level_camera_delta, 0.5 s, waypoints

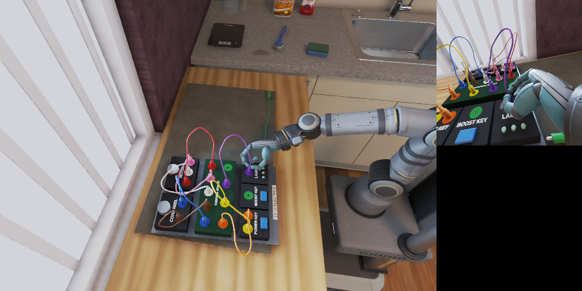R 90 652 415, -42 54 -73, -87 -1 50, 0, tips 15 32 90, 15 48 91, 6 37 63. Base. Camera 1623, 0 79 61, 100 1 0

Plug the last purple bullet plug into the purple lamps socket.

R499507499500500500501t499498502i499501502m500500500
